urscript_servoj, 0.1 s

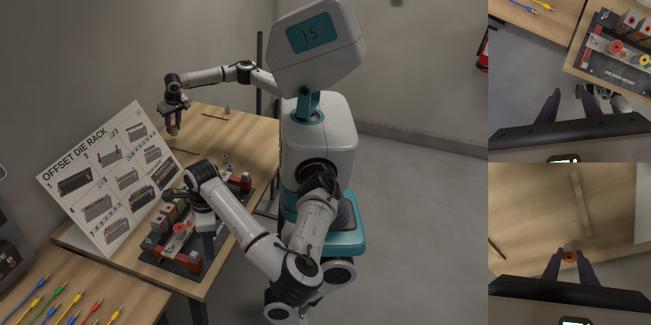R joints 91 47 -93 67 -101 83 -112, 605 -419 61, 16 -18 -97, 73 68 0, 35. L joints 127 76 -103 122 -70 104 -122, 336 334 192, 0 0 -100, 18 -98 0, 47. Torso joints 313. Base. Camera 198 962 1004, 5 -77 -63, -100 -5 -1
servoj([1.5918, 0.8256, -1.6258, 1.1732, -1.7681, 1.4509, -1.9564]) # right
rq_move(185) # right
servoj([2.2108, 1.3251, -1.7974, 2.1322, -1.2215, 1.8187, -2.1264]) # left
rq_move(162) # left
set_torso([0.313])
set_base([0.000, 0.000, 0.0000])

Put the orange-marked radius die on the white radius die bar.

servoj([1.6367, 0.8589, -1.6039, 1.3525, -1.7373, 1.5229, -1.9562]) # right
rq_move(255) # right
servoj([2.2108, 1.3264, -1.7974, 2.1331, -1.2221, 1.8185, -2.1269]) # left
set_base([0.000, 0.000, -0.0002])
